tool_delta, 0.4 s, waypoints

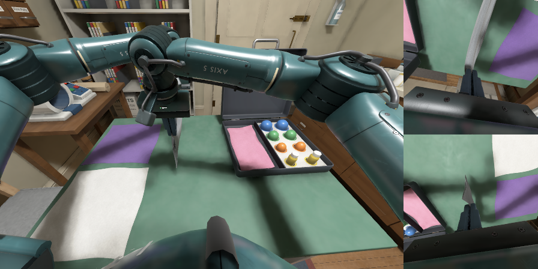R -86 246 308, -2 98 20, -100 0 -6, 2. L -96 249 485, -1 98 21, -100 0 -6, 2. Base. Head 6 40. Camera 419, 0 65 76, 100 0 0

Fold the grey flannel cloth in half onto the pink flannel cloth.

R500500500500500500498 L499501501500500500498 B500500500
